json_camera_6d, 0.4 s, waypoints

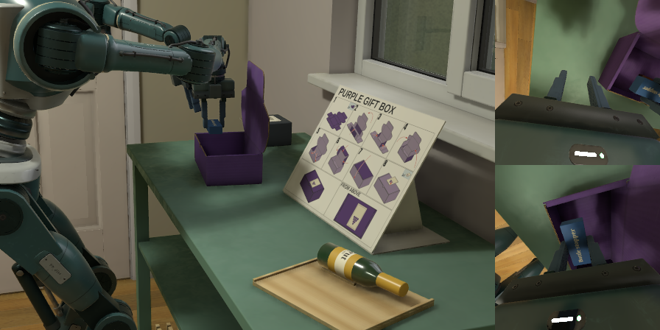R -93 -115 1993, 0 96 27, 98 -5 18, 35. L -156 -174 2137, 21 91 36, 35 28 -90, 40. Base. Camera 581, 2 -96 -28
{"right": {"position": [-0.093, -0.115, 1.993], "rotation": [-0.185, -0.268, 0.946, 0.983, -0.049, 0.179], "gripper": 0.035}, "left": {"position": [-0.156, -0.174, 2.137], "rotation": [0.914, -0.316, 0.255, 0.345, 0.276, -0.897], "gripper": 0.040}, "base": [0.000, 0.000, 0.000]}

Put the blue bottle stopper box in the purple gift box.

{"right": {"position": [-0.096, -0.078, 2.008], "rotation": [-0.189, -0.273, 0.943, 0.982, -0.055, 0.181], "gripper": 0.033}, "left": {"position": [-0.156, -0.174, 2.137], "rotation": [0.914, -0.316, 0.255, 0.345, 0.275, -0.897], "gripper": 0.040}, "base": [0.000, 0.000, 0.000]}
